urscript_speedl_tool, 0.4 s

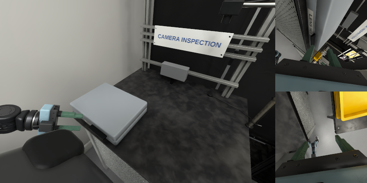R 449 312 -21, 0 100 0, 81 0 -58, 91. L -239 381 286, 88 40 24, 29 -87 39, 46. Base. Head 36 38. Camera 485, 0 62 79, 100 0 0

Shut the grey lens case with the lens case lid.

speedl(in_tool([0.000, 0.000, 0.000, 0.00, 0.00, 0.00]), a=5) # right
rq_move(14) # right
speedl(in_tool([-0.007, 0.078, -0.022, 0.43, 0.09, -0.28]), a=5) # left
rq_move(119) # left
set_base([0.000, 0.000, 0.000])
set_head([0.00, 0.00])
